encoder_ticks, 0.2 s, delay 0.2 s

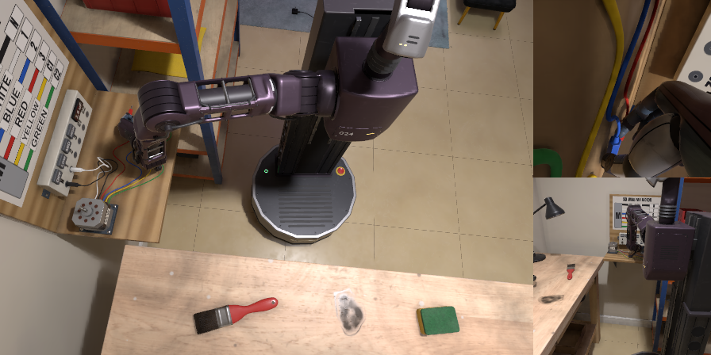R joints -40 114 -52 97 76 -59 97, -2 -618 8, -86 10 -49, -11 -99 -1, 10, tips 12 23 104, 12 55 105, 6 36 62, -8 34 56, -18 32 50. Torso joints 677. Base. Camera 522 -292 998, -32 6 -94, 2 100 6
1598,3348,1455,3147,2914,1373,3153,10,12,23,104,12,55,105,6,36,62,-8,34,56,-18,32,50,677,0,0,2048

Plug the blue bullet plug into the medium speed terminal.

1598,3346,1460,3143,2914,1370,3150,4,13,27,104,13,50,105,6,37,62,-8,34,56,-17,33,49,677,0,0,2048
